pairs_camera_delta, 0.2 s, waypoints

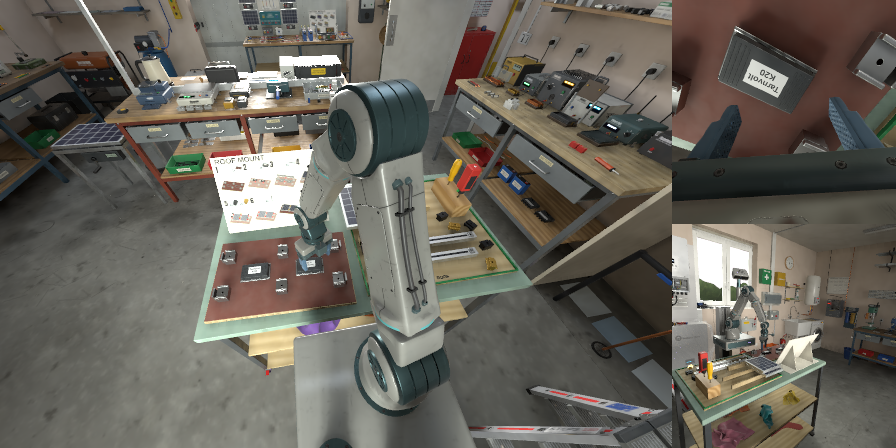R -67 119 761, 0 66 75, 76 -49 42, 85. Base. Camera 737, 0 -65 -76

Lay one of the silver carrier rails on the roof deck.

position x=+66 y=-5 z=+4 rotation rx=-0.4 ry=-6.5 rz=-7.6 grip=-5 | base forward=+0 left=+0 turn_left=+0.0
